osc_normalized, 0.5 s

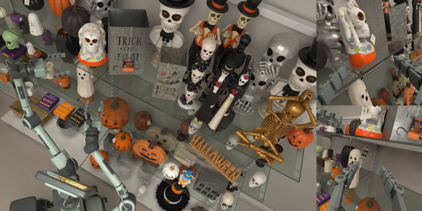R 278 354 1309, 23 97 8, 97 -23 -1, 58. L 178 549 1433, 100 9 0, 9 -100 -1, 116. Camera 193 -443 2412, 30 52 -80, 94 -30 16

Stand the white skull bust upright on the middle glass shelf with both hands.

[-0.067, 0.329, 0.037, 0.067, -0.035, 0.046, -0.01, 0.039, 0.224, -0.016, -0.013, 0.004, 0.005, -1.00]
